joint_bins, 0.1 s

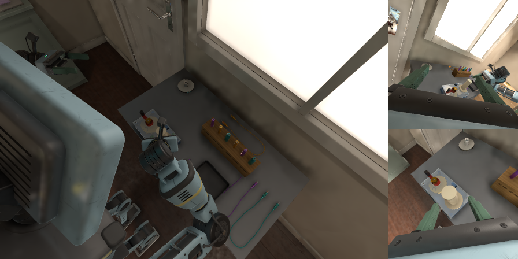R joints 92 15 -48 124 -126 100 31, 466 20 952, 39 49 -78, 78 -63 0, 69. L joints 33 46 50 118 -68 75 -11, 430 428 1074, 72 -69 -7, -64 -70 32, 110. Torso joints 327. Base. Camera 345 -248 1574, 33 29 -90, 69 -73 2

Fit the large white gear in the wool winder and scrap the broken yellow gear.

127 127 126 126 125 126 127 160 128 128 128 128 128 128 128 255 128 128 128 128
